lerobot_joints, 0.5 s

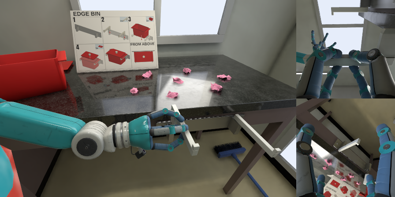R joints 44 45 -42 106 60 -71 -83, 509 -163 964, 36 39 -85, -74 68 0, 126, tips 0 -73 123, 72 0 123, 0 72 123, -72 0 123. L joints 1 45 -52 107 51 24 -68, 372 143 888, 73 -68 4, 51 51 -70, 22, tips 0 17 121, 18 0 122, 0 -19 122, -18 0 122. Torso joints 518. Base. Head 40 34. Camera 144 57 1131, 63 53 -56, 64 -77 0
{"right_j1.pos": 43.6, "right_j2.pos": 45.3, "right_j3.pos": -41.8, "right_j4.pos": 105.7, "right_j5.pos": 59.6, "right_j6.pos": -71.2, "right_j7.pos": -82.6, "right_grip.pos": 100, "right_thumb_x.pos": 0.0, "right_thumb_y.pos": -72.6, "right_thumb_z.pos": 123.2, "right_index_x.pos": 72.4, "right_index_y.pos": 0.0, "right_index_z.pos": 123.3, "right_middle_x.pos": 0.0, "right_middle_y.pos": 72.4, "right_middle_z.pos": 123.3, "right_ring_x.pos": -72.4, "right_ring_y.pos": 0.0, "right_ring_z.pos": 123.3, "left_j1.pos": 0.8, "left_j2.pos": 45.0, "left_j3.pos": -52.5, "left_j4.pos": 106.7, "left_j5.pos": 50.9, "left_j6.pos": 23.6, "left_j7.pos": -68.0, "left_grip.pos": 18, "left_thumb_x.pos": 0.0, "left_thumb_y.pos": 17.0, "left_thumb_z.pos": 121.3, "left_index_x.pos": 17.6, "left_index_y.pos": 0.0, "left_index_z.pos": 122.0, "left_middle_x.pos": 0.0, "left_middle_y.pos": -18.6, "left_middle_z.pos": 122.0, "left_ring_x.pos": -18.1, "left_ring_y.pos": 0.0, "left_ring_z.pos": 122.3, "t1.pos": 518.3, "forward.pos": 0.0, "left.pos": 0.0, "turn_left.pos": 0.0, "pan.pos": 40.0, "tilt.pos": 34.1}

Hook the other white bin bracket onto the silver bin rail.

{"right_j1.pos": 43.6, "right_j2.pos": 45.2, "right_j3.pos": -41.8, "right_j4.pos": 105.7, "right_j5.pos": 59.6, "right_j6.pos": -71.2, "right_j7.pos": -82.7, "right_grip.pos": 100, "right_thumb_x.pos": 0.0, "right_thumb_y.pos": -72.5, "right_thumb_z.pos": 123.2, "right_index_x.pos": 72.3, "right_index_y.pos": 0.0, "right_index_z.pos": 123.3, "right_middle_x.pos": 0.0, "right_middle_y.pos": 72.3, "right_middle_z.pos": 123.3, "right_ring_x.pos": -72.3, "right_ring_y.pos": 0.0, "right_ring_z.pos": 123.3, "left_j1.pos": 2.8, "left_j2.pos": 44.7, "left_j3.pos": -54.9, "left_j4.pos": 102.3, "left_j5.pos": 49.0, "left_j6.pos": 27.0, "left_j7.pos": -65.0, "left_grip.pos": 6, "left_thumb_x.pos": 0.0, "left_thumb_y.pos": -5.6, "left_thumb_z.pos": 106.4, "left_index_x.pos": -15.3, "left_index_y.pos": 0.0, "left_index_z.pos": 96.2, "left_middle_x.pos": 0.0, "left_middle_y.pos": 14.9, "left_middle_z.pos": 96.5, "left_ring_x.pos": 15.8, "left_ring_y.pos": 0.0, "left_ring_z.pos": 95.4, "t1.pos": 518.3, "forward.pos": 0.0, "left.pos": 0.0, "turn_left.pos": 0.0, "pan.pos": 40.0, "tilt.pos": 34.1}
